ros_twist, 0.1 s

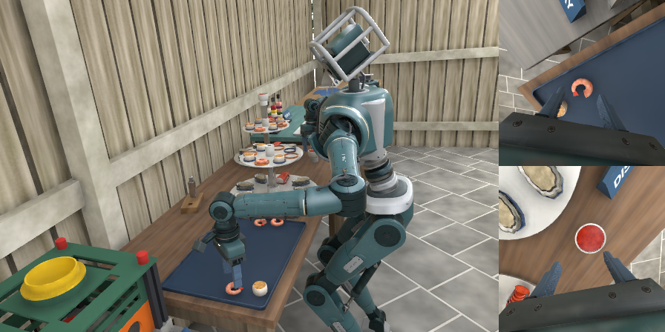R 276 -377 869, 1 2 -100, -70 -71 -2, 78. L 267 614 835, 1 0 -100, 75 -66 1, 59. Base. Camera -142 1332 1446, 39 -85 -35, -92 -38 -10

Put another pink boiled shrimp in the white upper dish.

right_twist: {linear: {x: 0.000, y: 0.000, z: 0.000}, angular: {x: 0.00, y: 0.00, z: 0.00}}
right_gripper: {position: 0.078}
left_twist: {linear: {x: -0.002, y: -0.007, z: -0.046}, angular: {x: -0.01, y: 0.00, z: 0.04}}
left_gripper: {position: 0.059}
cmd_vel: {linear: {x: 0.000, y: 0.000}, angular: {z: 0.00}}
